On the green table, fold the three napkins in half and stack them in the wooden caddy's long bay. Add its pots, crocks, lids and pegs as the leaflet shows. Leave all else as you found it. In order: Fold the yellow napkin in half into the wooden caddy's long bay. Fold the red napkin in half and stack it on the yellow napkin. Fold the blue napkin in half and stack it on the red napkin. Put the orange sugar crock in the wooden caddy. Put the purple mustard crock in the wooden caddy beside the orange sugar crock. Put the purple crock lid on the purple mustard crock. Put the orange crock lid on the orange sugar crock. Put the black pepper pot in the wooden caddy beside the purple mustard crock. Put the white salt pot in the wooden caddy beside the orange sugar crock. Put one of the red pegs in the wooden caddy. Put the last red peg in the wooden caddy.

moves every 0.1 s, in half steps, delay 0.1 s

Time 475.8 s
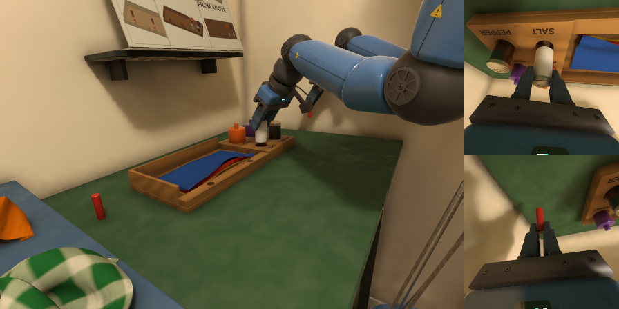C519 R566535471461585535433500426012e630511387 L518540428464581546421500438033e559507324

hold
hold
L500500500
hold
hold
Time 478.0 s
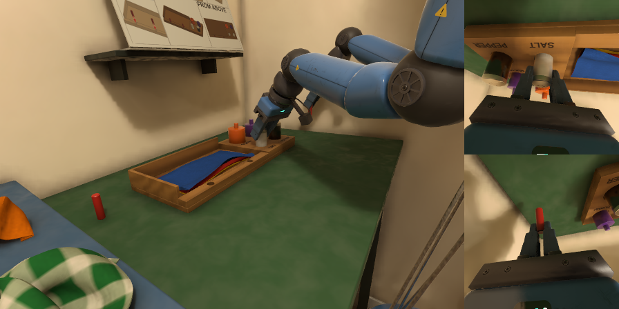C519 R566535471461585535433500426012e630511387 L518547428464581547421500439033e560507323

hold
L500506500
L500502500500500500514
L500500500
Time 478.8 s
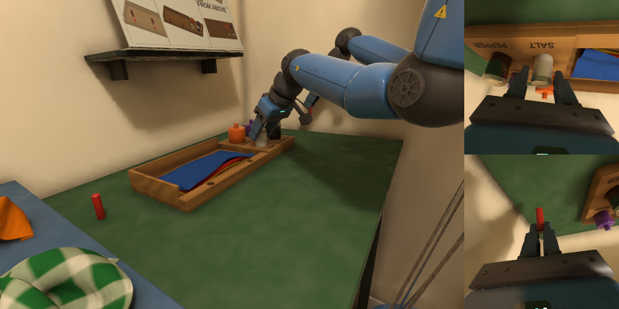C519 R566535471461585535433500426012e630511387 L518547428464581547421500439047e560507323

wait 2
L501498498
L504496498
L505490496
L506482494
R499498497 L507476492
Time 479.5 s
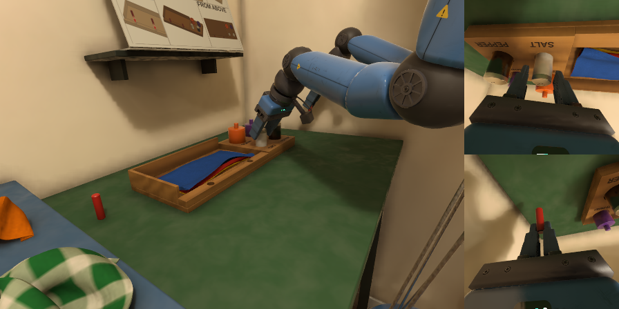C519 R566535471461585535433500426012e630511387 L518546427464581547421500439047e560507323

R500498496 L506472490
R499500493500498500500 L504460484
R499500490 L500454479
R497500485500498500500 L493466475
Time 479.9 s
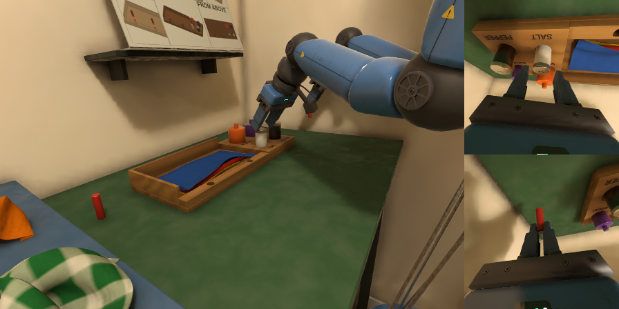C519 R566535470461585535433500426012e630511386 L520537423464581547421501439047e561508321

R496500479500496500500 L484480472498498499497
R492500473500494500500 L470490464497496498500
R486498467500494500500 L459496454497494498500
R482498458500494500500 L447500443496492495500
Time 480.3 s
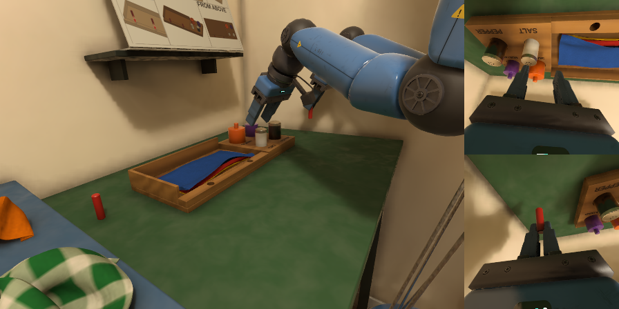C519 R564535464460585533436500423012e632511384 L514534416464582545422500437046e560509317

R480500450498494499500 L439500433494490494494
R478500446500494500500 L433500428492488493500
R474500444500492500500 L429502423491488495500
R469500441499492502500 L425502421491488495500
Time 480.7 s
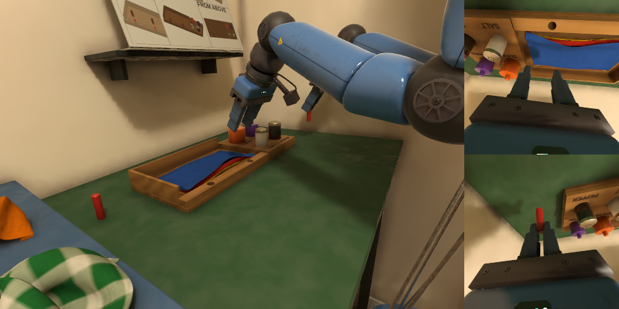C519 R559535454459586532439500421012e635511381 L501534402465585538427501432040e559509314

R469500441499492502500 L426500424492488493496
R468500443500492500500 L429500427492488493500
R466500446500492500500 L431500431492488493500
R463500447498492499500 L433500435493488492500
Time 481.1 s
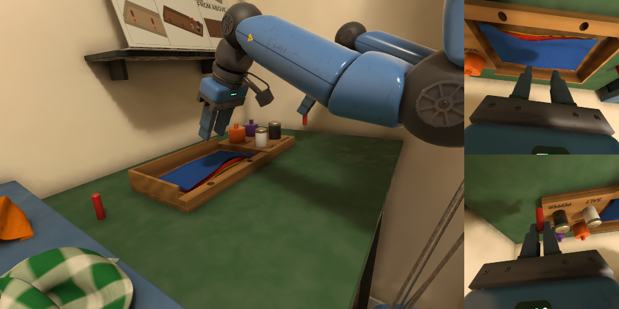C519 R552535441457585529444500417012e638511379 L484534385466589531433500425036e555509311

R462500449498492499500 L433502435495488493500
R459500447499492502500 L431504436494488494500
R457502446499492502500 L430504433492488493497
R455502445500492500500 L427504434492490491500
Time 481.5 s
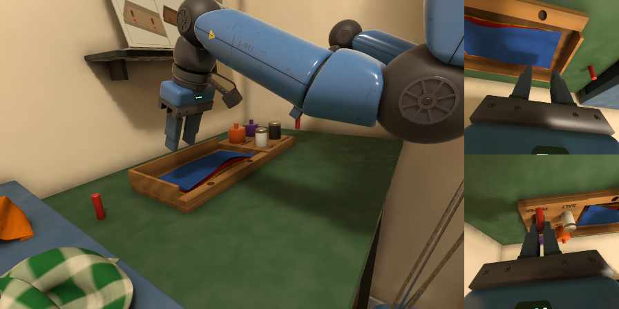C519 R543535429455585526449500414012e638511381 L469535371469592524440501420036e549508312

R456502443500492500500 L426506435494490490496
R456502443500492500500 L432506438493488492500
R455504445500490500500 L436506443493490492500
R457504446499490502500 L442506453494492494500
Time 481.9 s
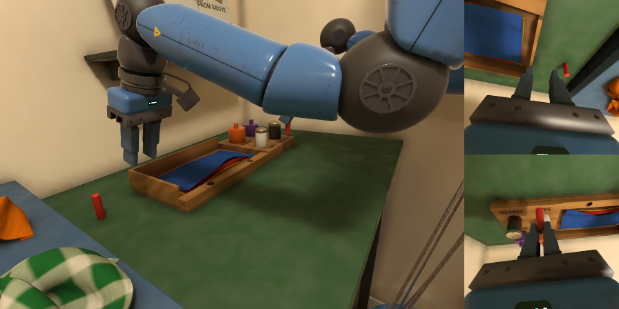C519 R532536415454586524455501411012e633511384 L452537355475596516448501415032e535504313

R458504449497492501500 L448508462496492495500
R460504452498492499500 L458508472
R462504458500492500500 L466508483498498499500
R457508462500494500500 L475512491498498499497
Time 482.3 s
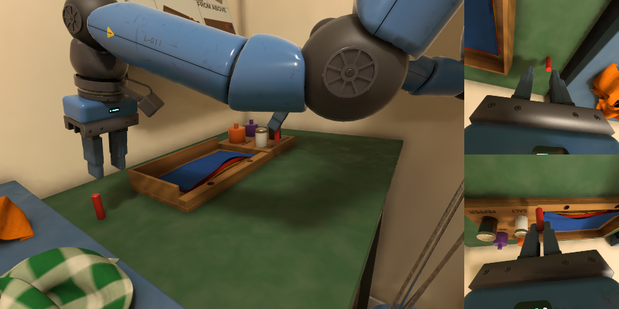C519 R524537406453586521460500408012e628511384 L443539349478597513451500413032e529501313

R448508466500494500500 L480516495
R445510471500492500500 L482522499
R445514476499492502500 L483522502
R454514483499494502500 L487524502
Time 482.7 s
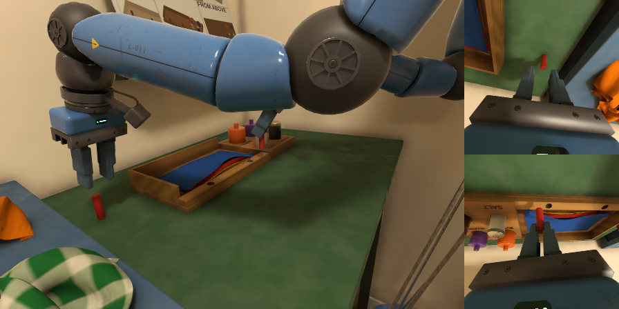C519 R512539399452586518465500406012e619510384 L438543348478597512451500413029e525499314

R466512490 L490524501
R484510496500498500500 L493520501
R497508498 L495518502
R500508500 L495518504
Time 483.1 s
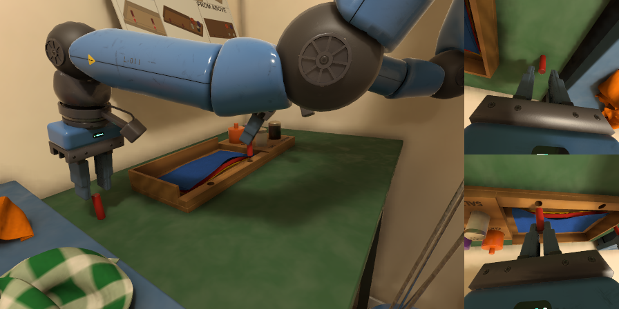C519 R506542397451586517467500406012e613509384 L436548349478597512451500413029e524499314

R500508500 L495518504
R502506501 L496516502
R500506500 L497514501
R500504500 L499508502
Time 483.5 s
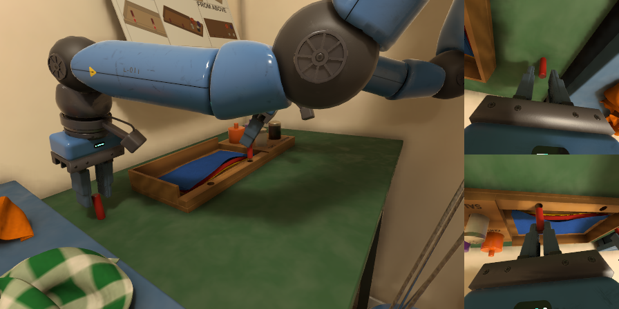C519 R506544397451586517467500406012e614509384 L434552349478597513451500413029e523498314

L500504500
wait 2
L500500500
hold
L502500501500500500487
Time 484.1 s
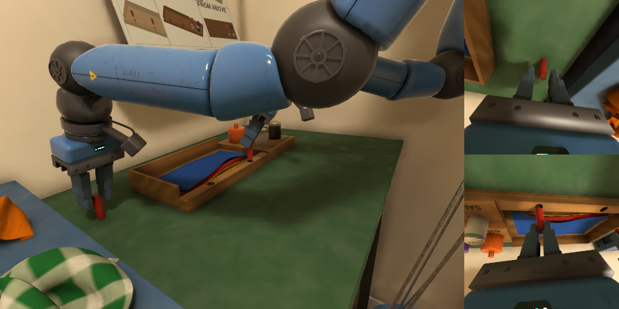C519 R506544397451586517467500406012e614509384 L434553349478597513451500413029e523498314

hold
hold
hold
hold
hold
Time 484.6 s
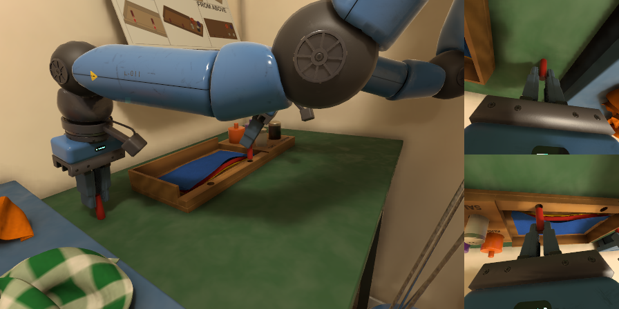C519 R506544397451586517467500406012e614509384 L435553350478597513451500413016e523498314

L500500500500500500492
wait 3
R501500498 L501498498
R501502498
R500504500
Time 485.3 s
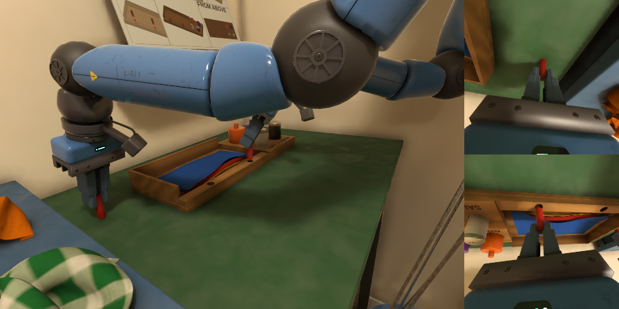C519 R506544397451586517467500406012e614509384 L435553349478597513451500413013e523498314

R500504500 L500500500
R502504501
R502506501
R500506500
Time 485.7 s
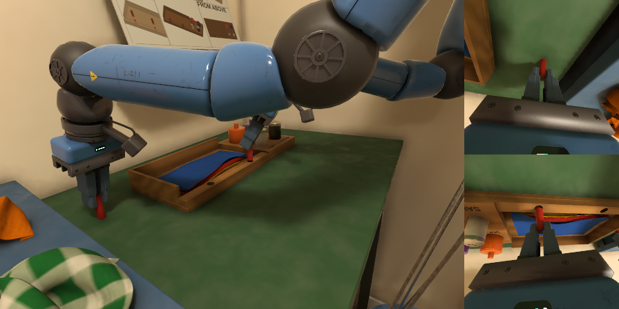C519 R506545397451585517467500406012e614509384 L435553349478597513451500413013e523498314

R501506498
R501508498
R500510500
R500510500
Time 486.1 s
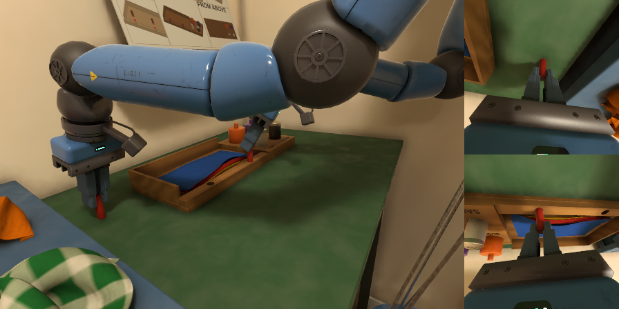C519 R506547397451585517467500406012e614509384 L435553349478597513451500413013e523498314

R502510501
R502512501
R503514499
R503516499
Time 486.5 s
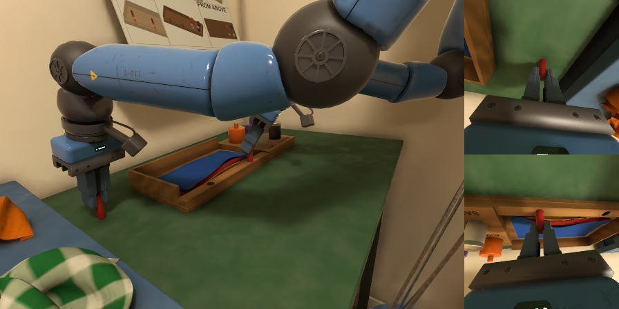C519 R506547397450585517467500406012e614509384 L435553349478597513451500413013e523498314

R501516498
R500514500
R502512501
hold
